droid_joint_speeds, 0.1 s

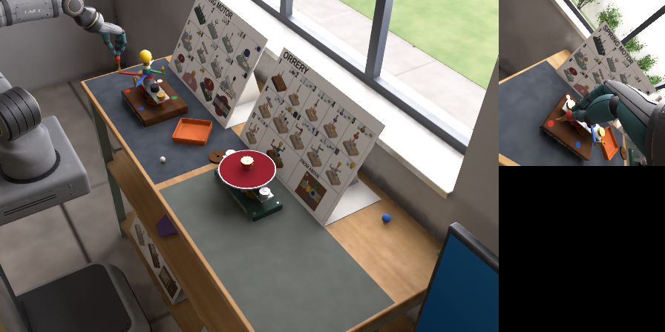R joints 68 -61 91 106 53 45 15, 416 310 173, 0 0 -100, 100 -4 0, 0, tips 13 34 105, 20 42 106, 5 42 105. Torso joints 524. Base. Camera 1 -1200 1043, 38 64 -66, 86 -51 0

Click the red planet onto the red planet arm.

[0.02, -0.03, 0.11, 0.07, 0.07, -0.12, -0.01, 1.00, 0.000, 0.023, -0.008, 0.000, 0.000, 0.000, 0.000, -0.010, -0.005, 0.000, 0.000, 0.000, 0.00]
